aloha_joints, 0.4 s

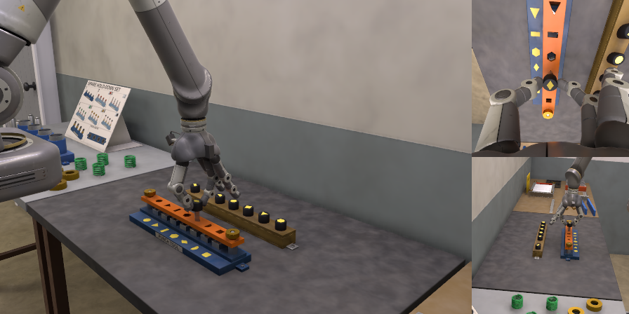R joints 5 29 -13 127 7 29 -35, 461 -119 969, 1 0 -100, 100 -3 1, 24, tips 0 -25 176, 30 106 171, 0 22 178, -30 103 173. Torso joints 879. Camera -182 -915 1382, 67 69 -29, 71 -70 0
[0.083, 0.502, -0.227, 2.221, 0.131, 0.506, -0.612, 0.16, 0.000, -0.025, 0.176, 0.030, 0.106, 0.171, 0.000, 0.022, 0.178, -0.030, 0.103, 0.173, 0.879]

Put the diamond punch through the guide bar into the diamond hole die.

[0.086, 0.510, -0.223, 2.221, 0.138, 0.496, -0.612, 0.06, 0.000, -0.012, 0.172, 0.030, 0.108, 0.171, 0.000, 0.001, 0.170, -0.030, 0.108, 0.170, 0.879]
